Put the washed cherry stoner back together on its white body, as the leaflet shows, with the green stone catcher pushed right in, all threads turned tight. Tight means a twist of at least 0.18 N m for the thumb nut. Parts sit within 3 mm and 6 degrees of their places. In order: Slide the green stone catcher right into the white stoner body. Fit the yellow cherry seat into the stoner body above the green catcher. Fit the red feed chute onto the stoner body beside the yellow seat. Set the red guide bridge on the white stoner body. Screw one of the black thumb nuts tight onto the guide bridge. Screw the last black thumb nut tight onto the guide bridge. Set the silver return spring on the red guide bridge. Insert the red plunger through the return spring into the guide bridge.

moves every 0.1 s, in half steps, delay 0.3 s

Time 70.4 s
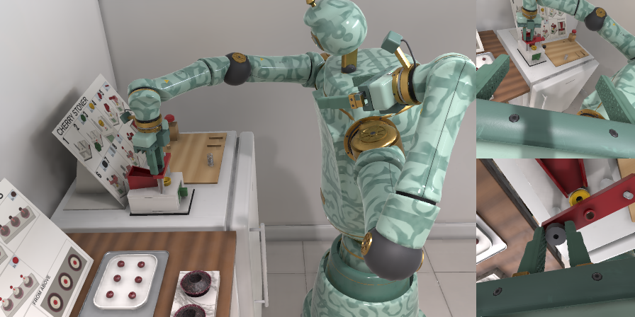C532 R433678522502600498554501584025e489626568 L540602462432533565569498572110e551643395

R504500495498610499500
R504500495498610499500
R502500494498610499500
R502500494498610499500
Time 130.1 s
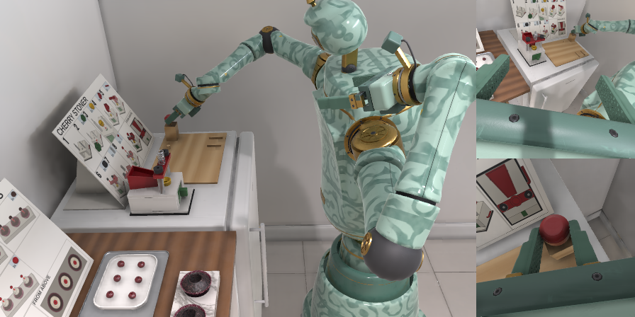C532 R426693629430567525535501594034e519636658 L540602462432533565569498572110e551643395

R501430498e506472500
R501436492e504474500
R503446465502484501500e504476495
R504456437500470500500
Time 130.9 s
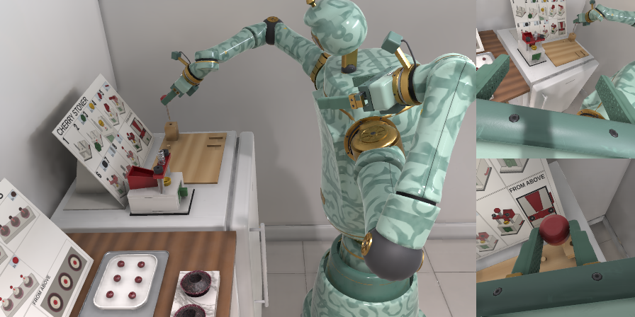C532 R426671622428567518524501597034e522628658 L540602462432533565569498572110e551643395

R510466399498458499500e478480478
R510468399498460499500e478478478
R510468399500460500500e475484477
R511470397500458500500e472486474
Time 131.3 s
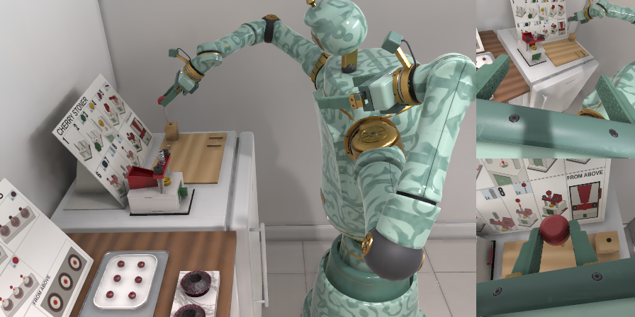C532 R428663602425567496495501600034e519626656 L540602462432533565569498572110e551643395

R511472397498458499500e470484468
R512470399497460501500e470482467
R514472400499460502500
R514472400500458500500
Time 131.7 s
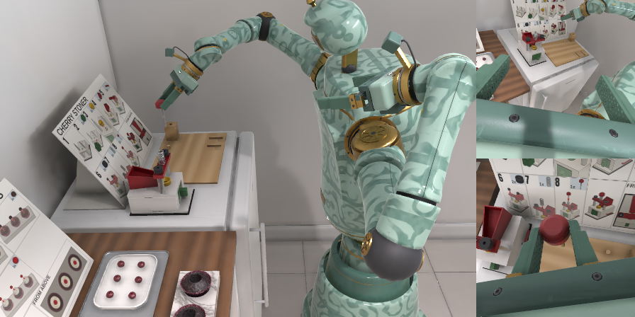C532 R430657581430567474466501594034e514622651 L540602462432533565569498572110e551643395

R513476397500458500500
R512476399498460499500
R511484412497460501500
R510490433497462501500
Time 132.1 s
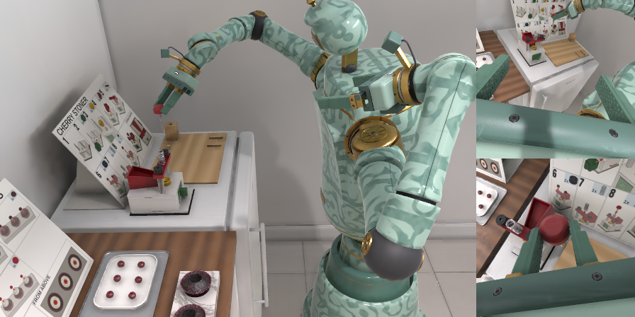C532 R432651560441567455440501580034e507618643 L540602462432533565569498573110e551643395

R507494462499476502500
R503496486500490500500
hold
hold
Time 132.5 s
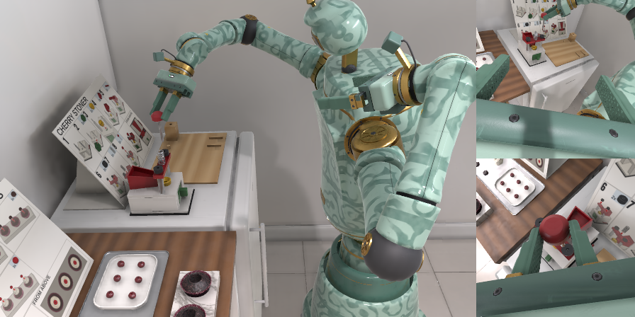C532 R435647540458566438418502558034e498620633 L540602462432533565569498573110e551643395

hold
hold
R498502484499500502500
R496506468497500503500
R494508467497500503500
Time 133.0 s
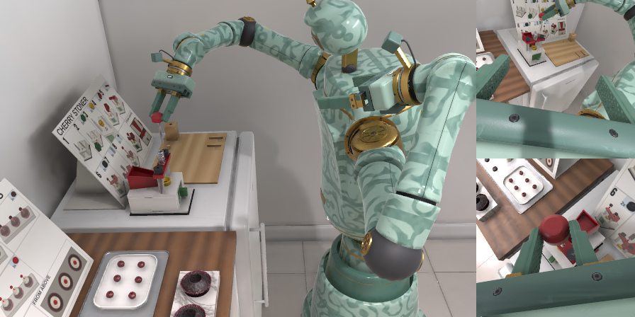C532 R435647540459566437417502556034e498620633 L540602462432533565569498572110e551643395

R496506479
R500508489
R501514496499500502500
R502522501
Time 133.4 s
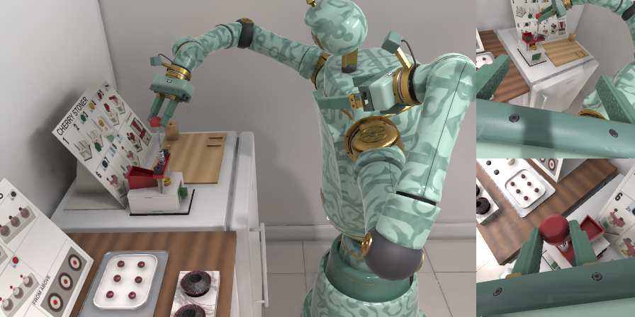C532 R434649534458564436417502556034e496620629 L539602462432533565569498572110e551643395

R502528501
R502530501
R502526501
R502520501e501500503
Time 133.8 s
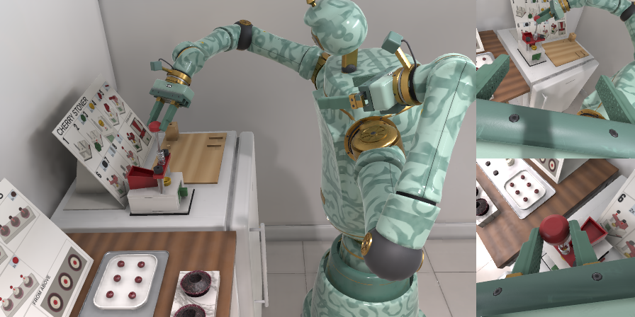C532 R433651533457564436417501556034e495622629 L540602462432533565569498572110e551643395

R502514501e500500500
R503510499
R503510499
R502510501
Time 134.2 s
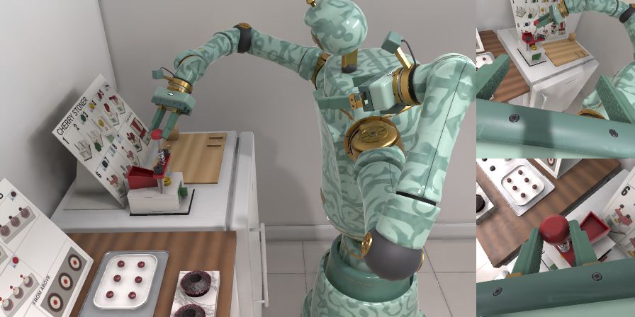C532 R434658533457564436417501556034e495624630 L540602462432533565569498572110e551643395

R500508500
hold
hold
R502498501
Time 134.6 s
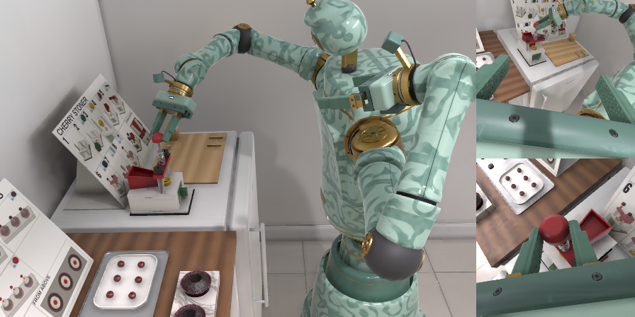C532 R434660533457564436417501556034e495625630 L540602462432533565569498572110e551643395

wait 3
R502508501
R502518501
R503526499
R503524499
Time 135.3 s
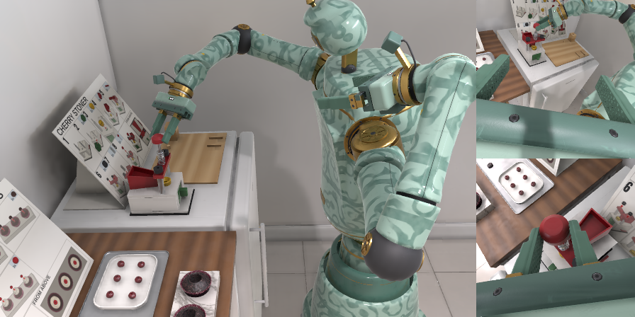C532 R434660533457564436417501556034e495625630 L540602462432533565569498572110e551643395

R503522499
R504518500
R504512500
R503508499
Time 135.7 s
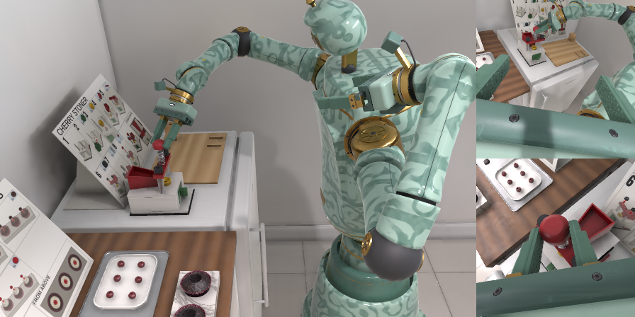C532 R434665533457564436418501557034e494627630 L539602462432533565569498572110e551643395

hold
hold
hold
R504502500499500497522
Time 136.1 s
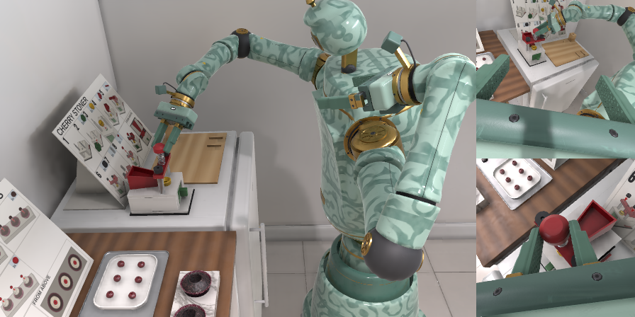C532 R433668533457564436418501557034e494628630 L540602462432533565569498572110e551643395

hold
R502500501500500500500
hold
R501496503
R505478509
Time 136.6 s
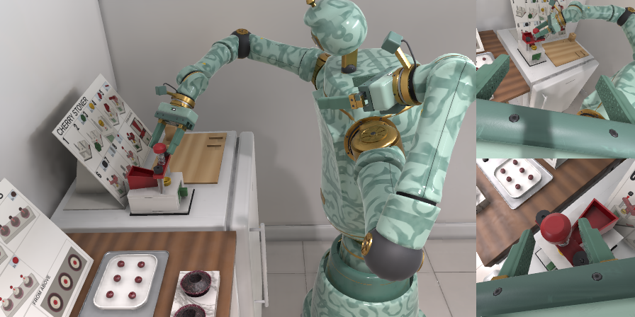C532 R434668533457564436418502557056e494629630 L540602462432533565569498572110e551643395

R512458518
R523442533
R533434548
R538434561
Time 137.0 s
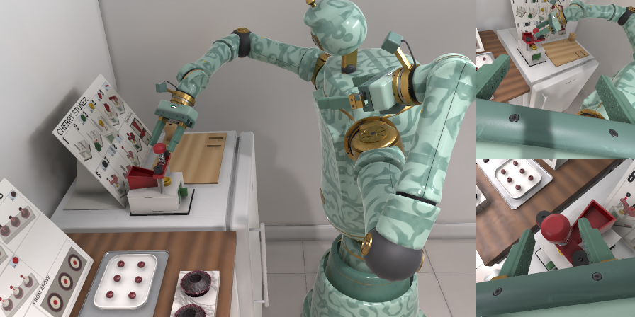C532 R434665534457564436418501557056e495628631 L539602462432533565569498572110e551643395

R541438564
R538448556
R530460542e537484532
R517476522
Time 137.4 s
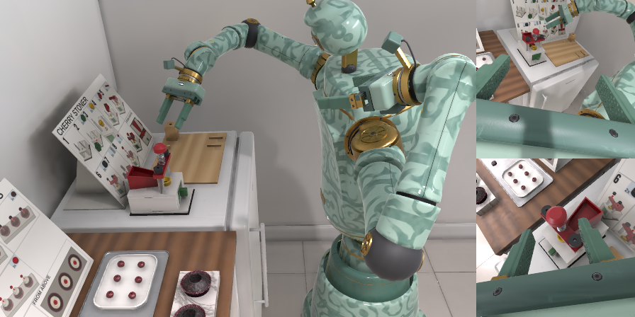C532 R442651546457563436418501557056e504623642 L540602462432533565569498572110e551643395

hold
hold
hold
hold
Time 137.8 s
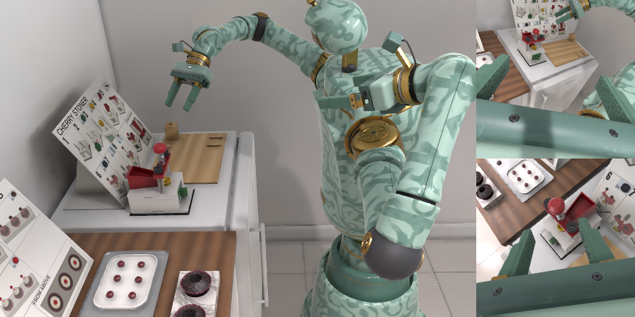C532 R447645552457563436417501556056e509621647 L540602462432533565569498572110e551643395

hold
hold
hold
hold
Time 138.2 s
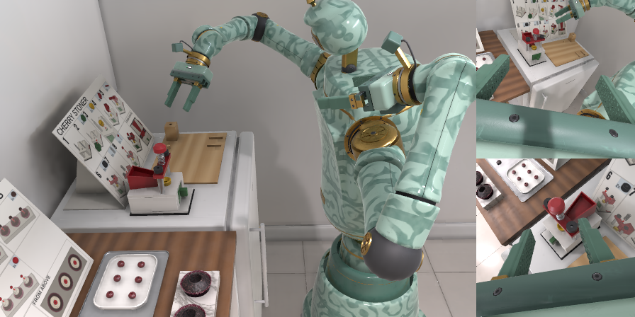C532 R446645552457564436417501556056e509621647 L540602462432533565569498572110e551643395

hold
hold
hold
hold
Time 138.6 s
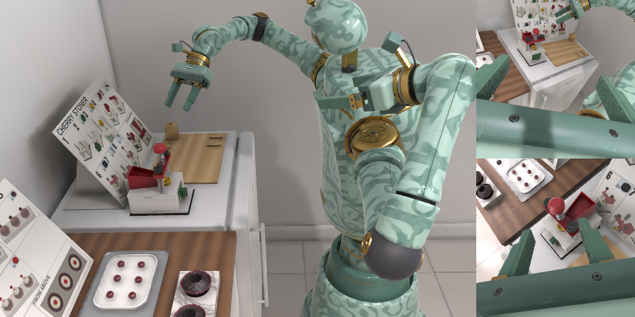C532 R446645552457564436417501556056e509621647 L540602462432533565569498572110e551643395

done
